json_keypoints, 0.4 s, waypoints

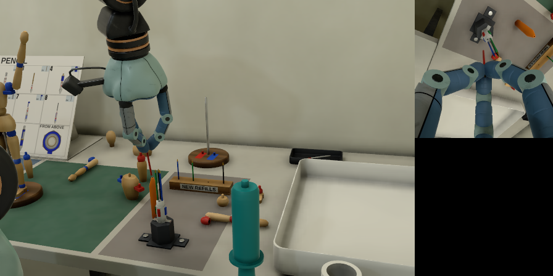R 232 -51 967, 17 7 -98, 94 28 18, 0, tips 0 -6 146, 7 4 146, -6 3 146. Base. Camera -256 -511 1202, 78 54 -33, 56 -83 -4
{"arm": {"points": [211.8, -60.4, 1085.1, 222.7, -54.3, 965.3, 241.5, -48.7, 969.0], "thumb": [0.0, -6.1, 146.0], "index": [6.7, 3.9, 146.2], "middle": [-6.1, 3.4, 146.1]}, "base": [0.0, 0.0, 0.000]}

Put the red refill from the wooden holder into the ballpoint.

{"arm": {"points": [227.5, -55.8, 1040.8, 238.8, -49.6, 921.1, 257.6, -44.1, 924.8], "thumb": [0.0, 1.0, 142.6], "index": [-5.0, -1.5, 139.2], "middle": [4.1, -2.0, 140.0]}, "base": [-0.2, 0.1, 0.000]}
